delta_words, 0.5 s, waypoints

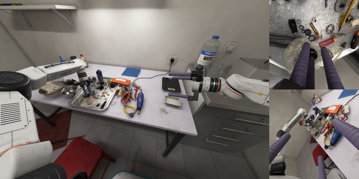R 200 286 391, -85 25 46, 50 13 86, 116. L -384 533 550, 17 92 -36, 93 -27 -25, 34. Camera 1312, 0 65 76, 100 0 0

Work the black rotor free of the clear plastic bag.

R left 1 L left 1 up 14 away 3 tipaway 8 ccw 4 tipleft 4 open 1
